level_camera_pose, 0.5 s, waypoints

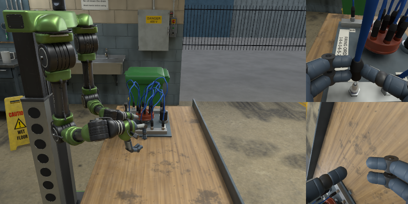R -38 544 888, 58 75 33, -54 65 -54, 26, tips 0 -22 129, 12 21 130, -12 21 130. L -144 626 1344, 8 41 91, 100 0 -8, 10, tips 0 13 128, 12 -14 130, -12 -14 131. Base. Camera 750, 0 36 93, 100 -1 0
R491636472558575533446565446026t500500500i500500500m500500500 L464657586508541591600500492010t500500500i500500500m500500500 B500500500

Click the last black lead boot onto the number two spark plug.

L464660586506545589600503492000t500483491i500520485m500520485
